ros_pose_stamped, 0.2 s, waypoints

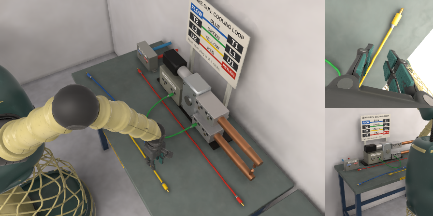R 568 -433 90, 0 1 -100, -98 -19 0, 36. Camera 228 -1034 1321, 34 54 -78, 85 -52 1
pose: {position: {x: 0.5682, y: -0.4331, z: 0.0904}, orientation: {x: -0.772, y: 0.636, z: 0.004, w: 0.004}}
gripper: {position: 0.0355}

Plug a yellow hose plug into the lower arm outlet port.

pose: {position: {x: 0.5615, y: -0.4733, z: 0.0830}, orientation: {x: -0.726, y: 0.688, z: 0.003, w: -0.004}}
